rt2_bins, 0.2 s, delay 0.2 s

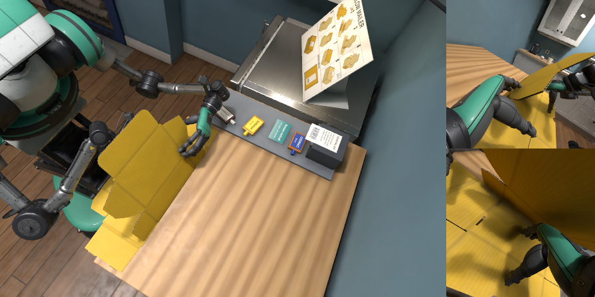R 458 -15 869, -4 -1 -100, 100 -3 -4, 96, tips 15 -12 123, 21 106 124, 4 108 125, -13 107 122, -28 104 102. L 515 127 943, -56 -71 -43, -72 67 -16, 96, tips 15 12 123, 21 -98 126, 4 -106 125, -13 -107 122, -28 -104 102. Base. Camera 815 -237 1724, -17 45 -87, 88 46 6

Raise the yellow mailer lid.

0 128 128 128 128 128 128 0 128 128 128 128 128 128 127 127 129 128 128 128 128 128 128 158 126 138 116 150 142 0 128 128 128 128 128 128 128 128 128 128 128 128 128 128 128 128 128 128
